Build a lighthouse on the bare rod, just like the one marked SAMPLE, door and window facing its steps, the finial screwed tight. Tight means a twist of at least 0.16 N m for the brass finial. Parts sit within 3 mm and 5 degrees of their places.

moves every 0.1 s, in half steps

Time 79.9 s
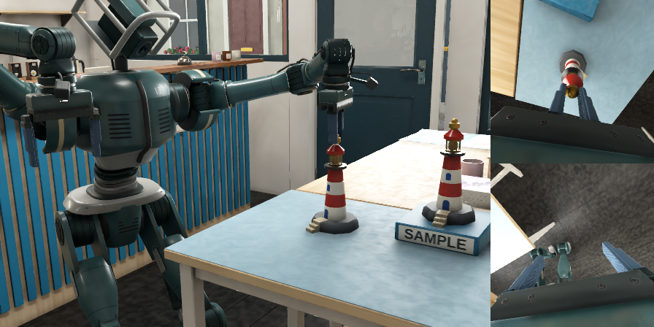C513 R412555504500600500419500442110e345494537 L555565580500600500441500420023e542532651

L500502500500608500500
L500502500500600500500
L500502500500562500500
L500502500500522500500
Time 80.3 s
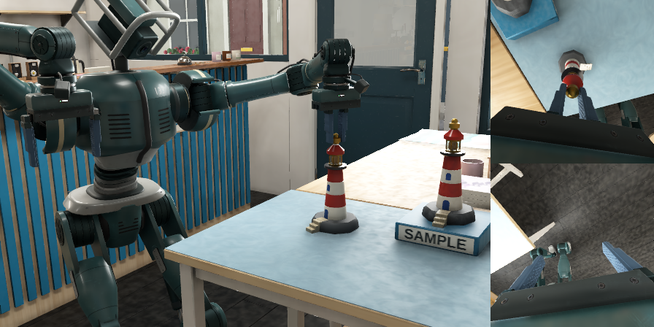C513 R412555504500600500419500442110e345494537 L555565580501600500406500466023e542533651

hold
hold
L500502500500500500510
L500502500500500500508
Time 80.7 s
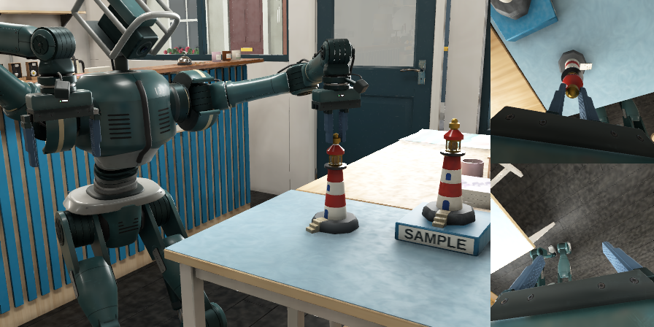C513 R412555504500600500419500442110e345494537 L555565580500600500406500467029e542533651

hold
hold
L500498500500492500500
L500498500500456500500
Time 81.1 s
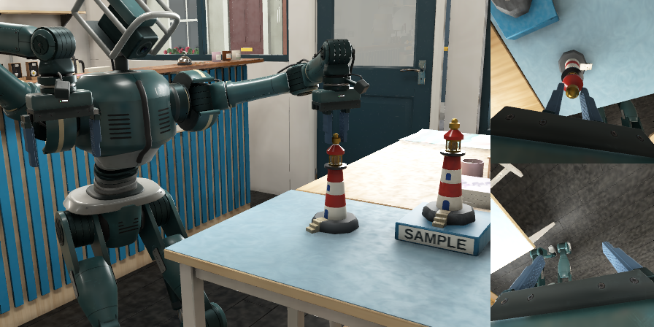C513 R412555504500600500419500442110e345494537 L555565580500600500408500460031e542533651

L500500500500418500500e499492498
L500500500500402500500
L499498498498398501500
L500500500500396500500
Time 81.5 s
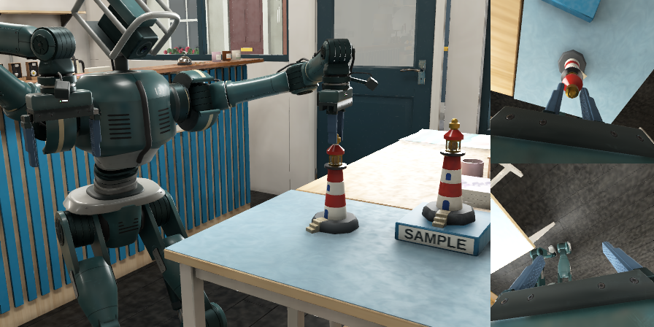C513 R412555504500600500419500442110e345494537 L555565580500600499459499409031e542532651

L502502499500398500500e499492498
L500500500500398500500
L500498500500396500500
L500500500500398500500
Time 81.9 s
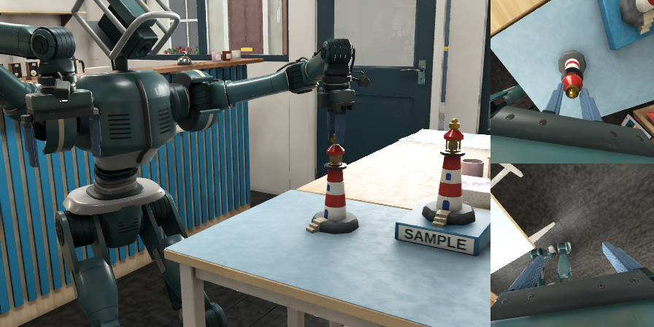C513 R412555504500600500419500442110e345494537 L555565580500600499536499407031e542531651

L500502500500398500500e499494503
L500500500500396500500
L500498500500398500500
L500500500501398502500
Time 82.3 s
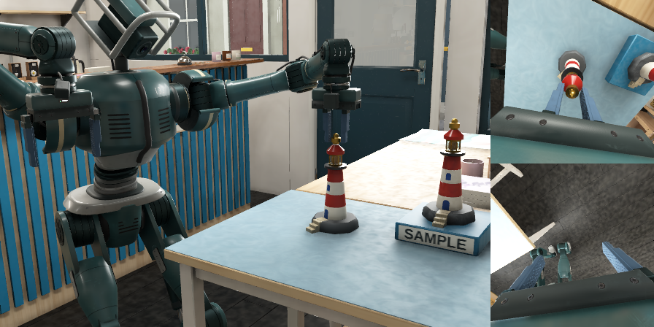C513 R412555504500600500419500442110e345494537 L555565580500600500591499459031e542531651

L500502500500398500500e498492501
L500500500500398500500
L500498500500398500500
L500500500500398500500
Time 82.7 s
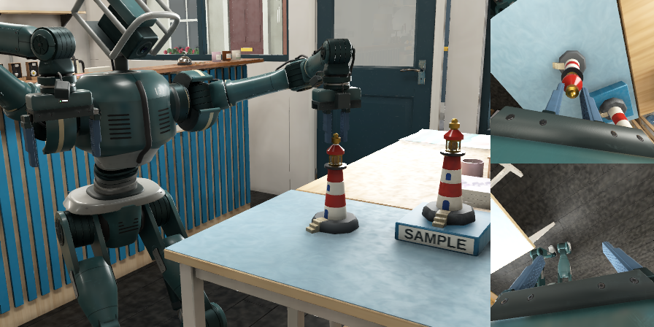C513 R412555504500600500419500442110e345494537 L555565580500600500594500535031e541530651

L500502500500398500500e499494503
L500500500500396500500
L500500500500398500500
L500500500500398500500e498494501
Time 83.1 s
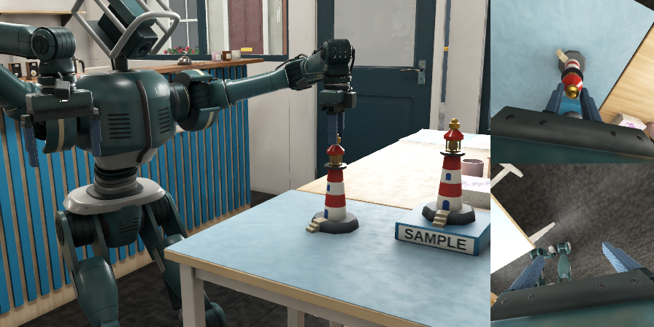C513 R412555504500600500419500442110e345494537 L555565580500600500541500591031e541529651

L500500500500398500500
L500498500500398500500
L500500500498398501500
L500500500498398501500e498492505
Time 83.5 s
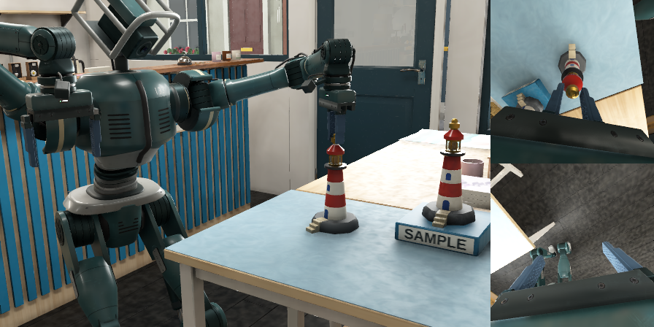C513 R412555504500600500419500442110e345494537 L555565580500600499465501594031e541528652

L500500500500398500500
L500500500502398499500
L500502500500404500500
L501500502500440500500
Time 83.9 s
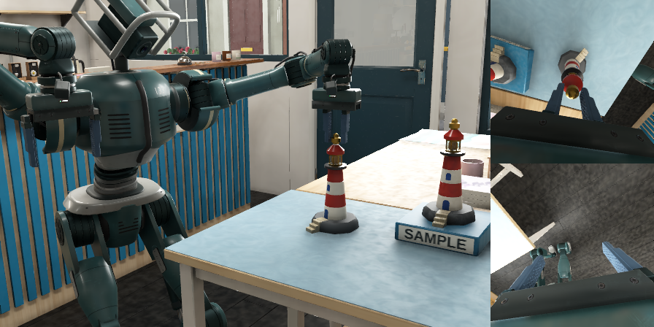C513 R412555504500600500419500442110e345494537 L555565580500600500412500547031e541527652

L501500502500480500500
hold
L500500500500500500500
hold
L500500500500500500469
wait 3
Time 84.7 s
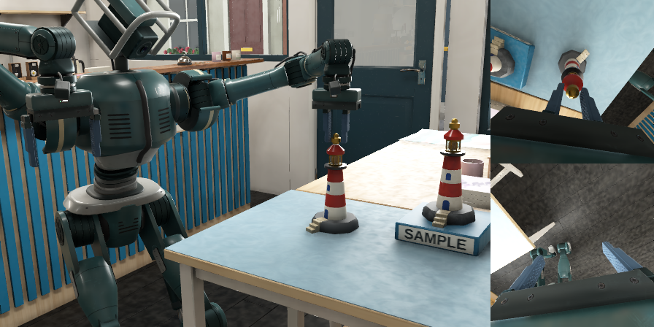C513 R412555504500600500419500442110e345494537 L555565580500600500410500544031e541527652

hold
hold
hold
hold
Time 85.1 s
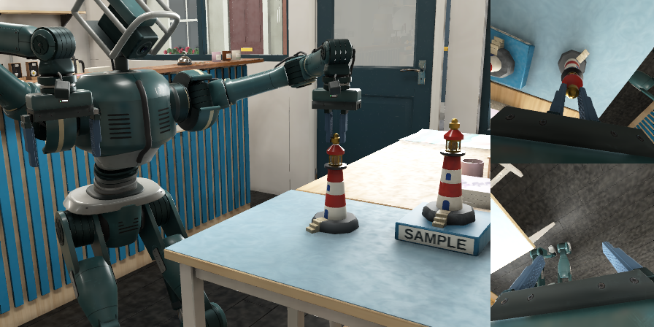C513 R412555504500600500419500442110e345494537 L555565580500600500410500544022e541527652

L500500500500508500500
L500500500500544500500e498494501
L500500500500582500500
L500500500500600500500
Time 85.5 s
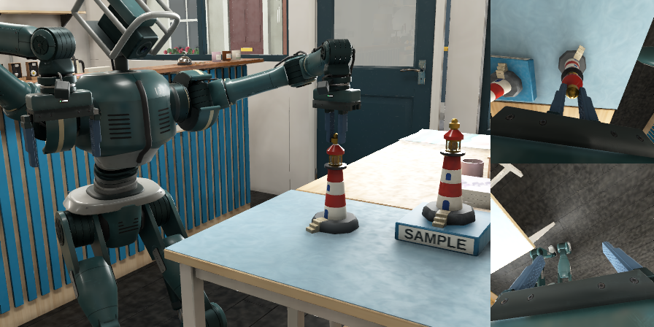C513 R412555504500600500419500442110e345494537 L555565580500600500436500577022e541527652

L500500500500602500500
L500500500500602500500e500502500
L500500500500604500500
L500500500500604500500
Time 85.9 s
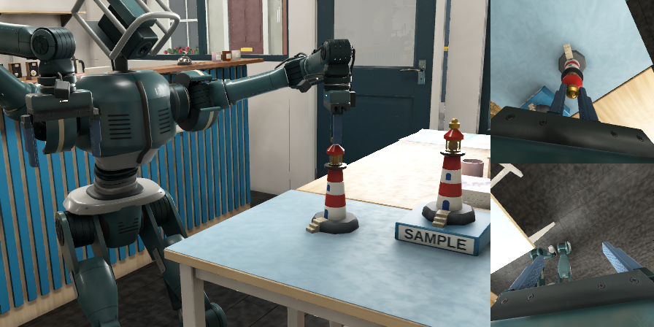C513 R412555504500600500419500442110e345494537 L555565580500600500509500600022e541528652

L500500500500602500500
L500500500500604500500e500500500
L500500500500604500500
L500500500500604500500
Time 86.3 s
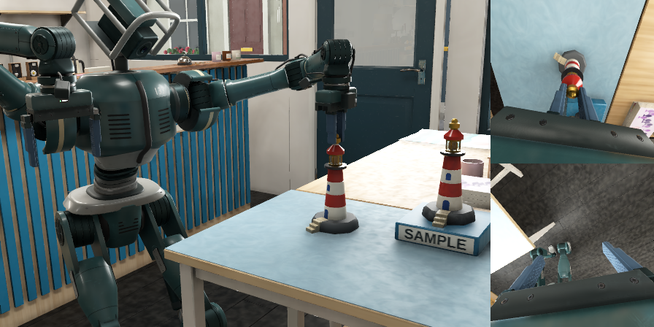C513 R412555504500600500419500442110e345494537 L555565580500600500577500564022e541529652

L500500500500602500500
L500500500500604500500e500500500
L500500500500604500500
L500500500500602500500
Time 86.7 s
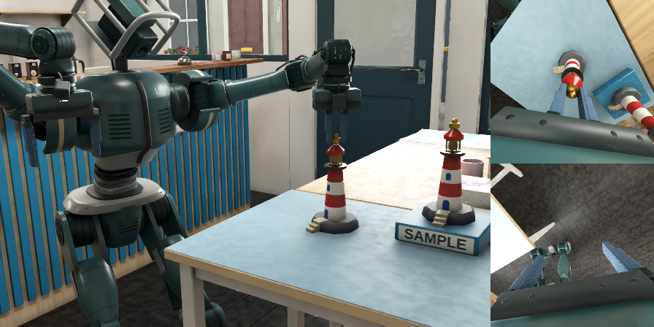C513 R412555504500600500419500442110e345494537 L555565580500600500600500490022e541530651

L500500500500602500500
L500500500500604500500e500500500
L500500500500604500500
L500500500500602500500
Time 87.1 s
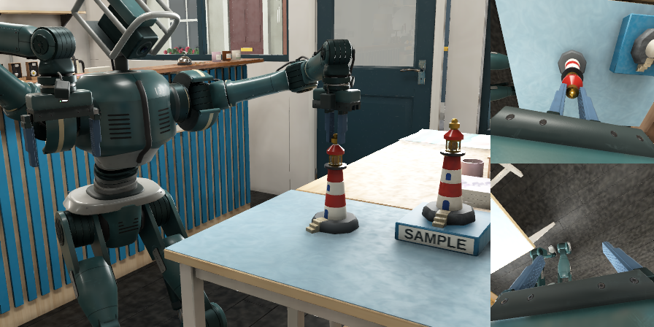C513 R412555504500600500419500442110e345494537 L555565580500600500563499423022e542531651

L500500500500602500500
L500500500500602500500e500500500
L500500500500602500500
L500500500500604500500
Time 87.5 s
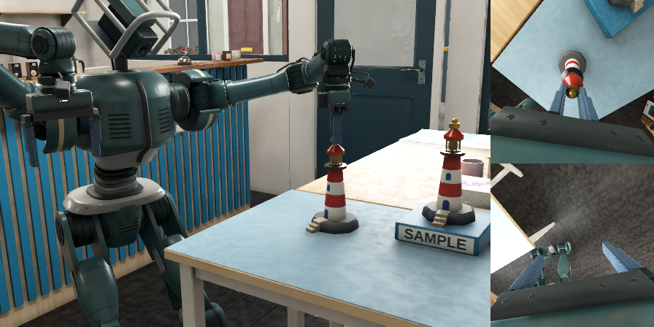C513 R412555504500600500419500442110e345494537 L555566580500600500490500400022e542531651

L500500500500604500500
L500500500500602500500e500500500
L500500500500602500500
L500500500500602500500
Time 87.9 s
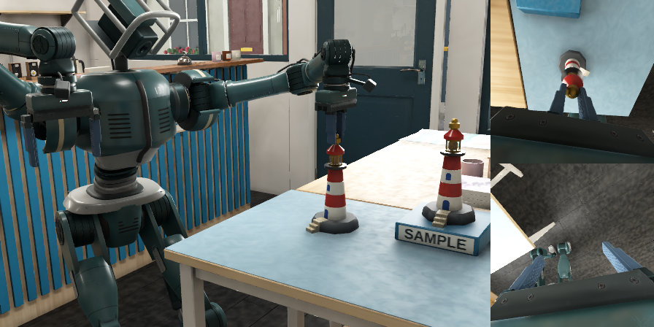C513 R412555504500600500419500442110e345494537 L555566580500600500429500429022e542532651

L500500500500596500500e499500503
L500500500500560500500
L500500500500522500500
hold
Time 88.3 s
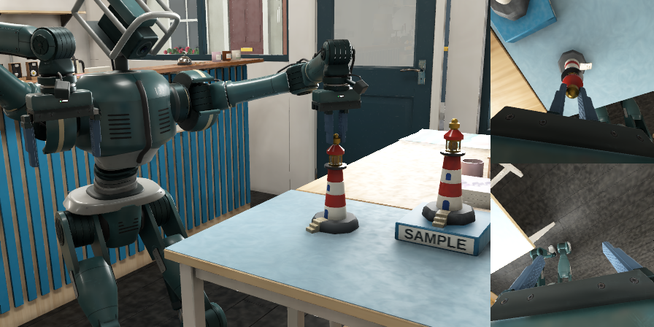C513 R412555504500600500419500442110e345494537 L555566580500600500405500469022e542532651

hold
L500500500500498500510
L500500500500498500508
L500500500500500500500
